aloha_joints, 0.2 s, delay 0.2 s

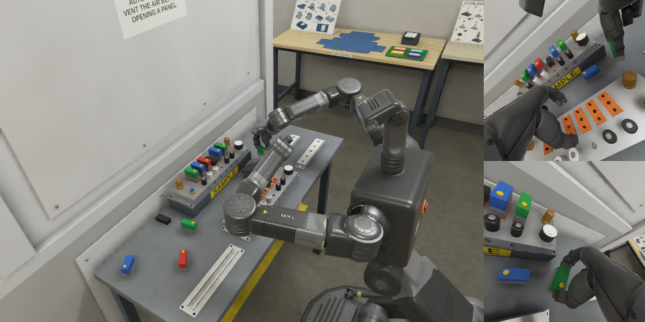R joints 118 37 -111 97 68 -79 91, 589 -205 87, 0 0 -100, 88 -47 0, 49, tips 15 15 124, 24 79 126, 7 79 125, -10 42 56, -22 42 51. L joints 99 20 -84 108 58 -92 86, 494 -5 89, -1 -3 -100, -100 0 1, 70, tips 15 -4 124, 24 -89 125, 7 -90 126, -10 -40 66, -21 -39 59. Torso joints 214. Base. Camera -56 893 970, 46 -66 -60, -84 -53 -6
[1.733, 0.352, -1.466, 1.887, 1.004, -1.612, 1.502, 0.73, 0.015, -0.004, 0.124, 0.024, -0.089, 0.125, 0.007, -0.090, 0.126, -0.010, -0.040, 0.066, -0.021, -0.039, 0.059, 2.053, 0.641, -1.932, 1.693, 1.182, -1.376, 1.591, 0.51, 0.015, 0.015, 0.124, 0.024, 0.079, 0.126, 0.007, 0.079, 0.125, -0.010, 0.042, 0.056, -0.022, 0.042, 0.051, 0.214, 0.000, 0.000, 0.000]

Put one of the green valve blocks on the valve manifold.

[1.757, 0.639, -1.452, 2.005, 1.061, -1.538, 1.366, 0.73, 0.015, -0.004, 0.124, 0.024, -0.089, 0.125, 0.007, -0.090, 0.126, -0.010, -0.040, 0.065, -0.021, -0.039, 0.060, 2.156, 0.658, -1.872, 1.863, 1.273, -1.362, 1.477, 0.36, 0.020, 0.063, 0.106, 0.021, 0.053, 0.120, 0.006, 0.054, 0.116, -0.010, 0.042, 0.056, -0.021, 0.042, 0.051, 0.213, 0.000, 0.000, 0.000]
